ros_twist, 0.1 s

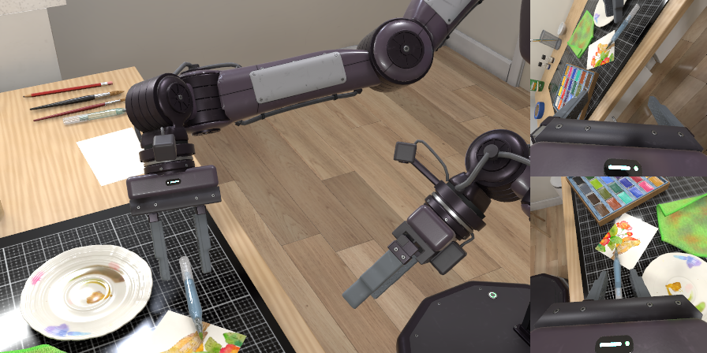R 690 -35 56, 11 62 -78, 98 -17 1, 40. L 514 108 71, 74 -6 -67, -61 -49 -63, 110. Camera 843 533 622, -34 -73 -59, -91 42 0

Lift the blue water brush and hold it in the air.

right_twist: {linear: {x: -0.022, y: -0.019, z: -0.077}, angular: {x: 0.00, y: 0.00, z: 0.00}}
right_gripper: {position: 0.040}
left_twist: {linear: {x: 0.000, y: 0.000, z: 0.000}, angular: {x: 0.00, y: 0.00, z: 0.00}}
left_gripper: {position: 0.110}
